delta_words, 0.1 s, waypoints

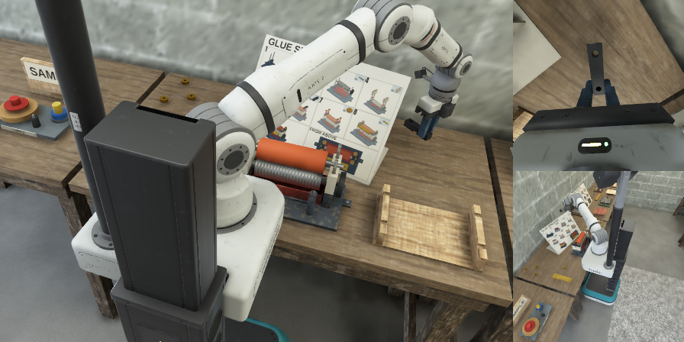R 537 723 1001, 0 100 0, 85 0 53, 21. Base. Camera 794, 4 67 74, 100 -6 0

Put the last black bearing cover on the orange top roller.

R left 13 up 36 near 40 cw 5 close 10 B500500500
